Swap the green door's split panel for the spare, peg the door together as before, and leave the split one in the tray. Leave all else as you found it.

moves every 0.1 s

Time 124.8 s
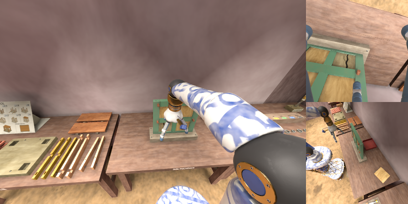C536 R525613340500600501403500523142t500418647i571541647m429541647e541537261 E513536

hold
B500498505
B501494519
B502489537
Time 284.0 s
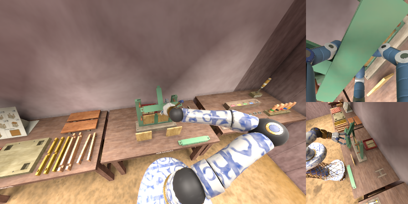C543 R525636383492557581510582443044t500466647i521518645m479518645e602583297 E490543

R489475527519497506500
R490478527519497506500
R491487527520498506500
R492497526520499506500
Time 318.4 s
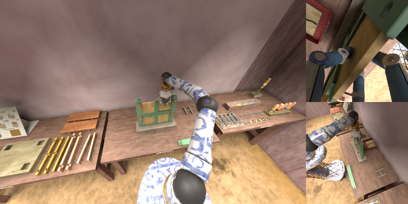C543 R525652409502600505516505401005t500486646i505507643m495508643e566589336 E490543

R500512500
R500505500
hold
hold
Rt500514493i487490491m513490491
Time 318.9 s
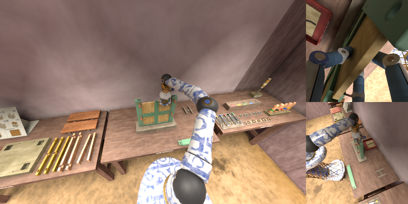C543 R525655409502600505516505401005t500486646i505507643m495508643e567590336 E490543

R501499499t500501500i499500500m501500500
Rt500499500i501500500m499500500
R501497499t500499500i501501500m499501500
R500490499t500499499i501500499m499500499
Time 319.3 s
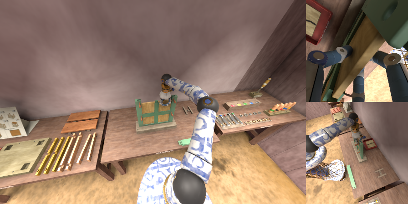C543 R525654408502600505516505401011t500483647i507509644m493509644e567590336 E490543

R500480499t500498499i502501499m498501499
R500467500t500492499i510504501m491503501e496490497
R500461499t500490499i512504502m489503502
R500468491503499500500t500493500i511503502m489503503
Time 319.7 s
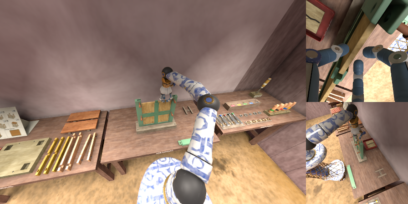C543 R525640408502600506516506401027t500475646i516512645m485511645e566585335 E490543

R500479480506498500500t500498500m493502502
R503487464511497499500t500501501i504500501m496501502
R505492453514495498500e541473453
R511502450512495499500m498500501e540480452
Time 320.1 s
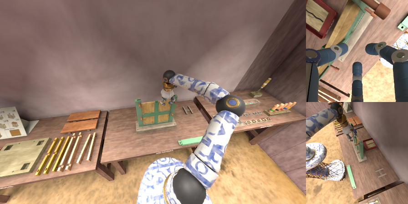C543 R527635393503597524522522405033t500475647i521512646m479513647e578574321 E490543

R517514457508497500500m499500500e535491458
R525527469502500501500e530504470
R531536479497501502500t500498500i503502501m498501500
R534541485494502502500t500492500i507504500m493504500
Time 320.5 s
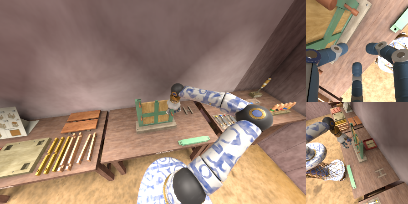C543 R538647381502597526522525406036t500474647i522513647m478513647e591574307 E490543

R535543486494502502500t500487500i512507500m488507500
R535543487494502501500t500483500i515509500m485508500e521523489
R535542488494502501500t500484500i515509500m485508500e519524491
R536541489495502501500t500489500e518523489
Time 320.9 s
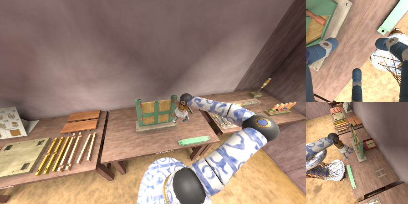C543 R553666375501598517518517403072t500455647i538522647m462522647e600584302 E490543

R536540489495502501500e516522489
R537540489495501501500e515522488
R538540490496501500500m499501500e514523488
R539539491497501500500
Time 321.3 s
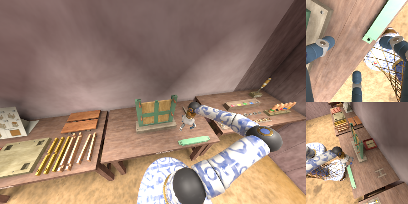C543 R569683371500599511516511402080t500452647i541524647m459524647e607594297 E490543

R539538492497501500500
R540538492497500500500
R541537493497500499500e508523492
R541536493497500499500e507525493
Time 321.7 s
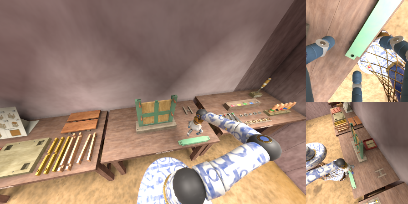C543 R587700367500600506516506401080t500452647i542524647m459524647e611604293 E490543

R541536493497500499500e506525493
R541537494498500499500
R540536494498500499500
R534530495498500499500
